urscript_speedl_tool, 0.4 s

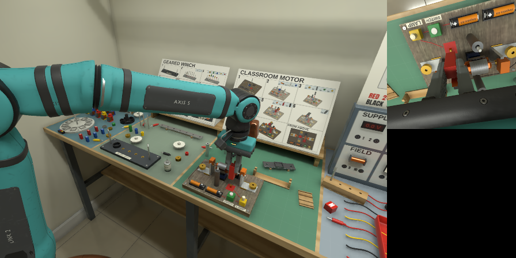R 135 451 548, 0 100 0, -86 0 51, 17. Camera 558, 0 49 87, 100 -1 0

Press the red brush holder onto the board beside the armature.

speedl(in_tool([-0.001, 0.000, 0.027, -0.01, 0.01, 0.00]), a=5)
rq_move(255)
